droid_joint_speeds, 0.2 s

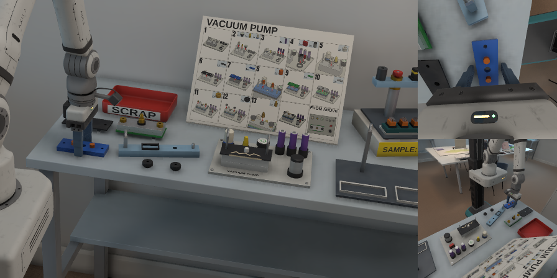R joints 15 35 126 -1 18 -100, 462 -112 14, 1 -1 -100, -100 9 -1, 62. Torso joints 480. Base. Camera -1063 -479 863, 89 3 -46, 7 -99 7

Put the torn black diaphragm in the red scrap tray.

[0.00, -0.06, 0.01, 0.00, 0.05, 0.00, 0.44, 0.001, 0.000, 0.000, 0.00]
